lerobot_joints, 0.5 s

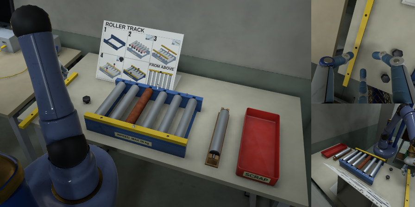R joints -46 24 -5 106 4 33 142, 446 348 126, 23 21 -95, -19 -95 -25, 52, tips 0 -34 147, 29 17 147, -29 17 147. Torso joints 537. Base. Camera -332 -387 841, 72 24 -65, 33 -94 2
{"j1.pos": -45.7, "j2.pos": 23.6, "j3.pos": -4.6, "j4.pos": 105.6, "j5.pos": 3.7, "j6.pos": 32.8, "j7.pos": 141.7, "grip.pos": 36, "thumb_x.pos": 0.0, "thumb_y.pos": -34.3, "thumb_z.pos": 146.7, "index_x.pos": 29.3, "index_y.pos": 16.7, "index_z.pos": 146.6, "middle_x.pos": -28.9, "middle_y.pos": 16.6, "middle_z.pos": 146.7, "t1.pos": 537.1, "forward.pos": 0.0, "left.pos": 0.0, "turn_left.pos": 0.0}

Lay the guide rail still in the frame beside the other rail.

{"j1.pos": -45.0, "j2.pos": 4.2, "j3.pos": -12.8, "j4.pos": 129.2, "j5.pos": 2.6, "j6.pos": 23.0, "j7.pos": 154.9, "grip.pos": 37, "thumb_x.pos": 0.0, "thumb_y.pos": -34.3, "thumb_z.pos": 147.0, "index_x.pos": 29.7, "index_y.pos": 16.8, "index_z.pos": 147.2, "middle_x.pos": -29.2, "middle_y.pos": 16.7, "middle_z.pos": 146.8, "t1.pos": 537.0, "forward.pos": -0.1, "left.pos": -0.1, "turn_left.pos": 0.0}
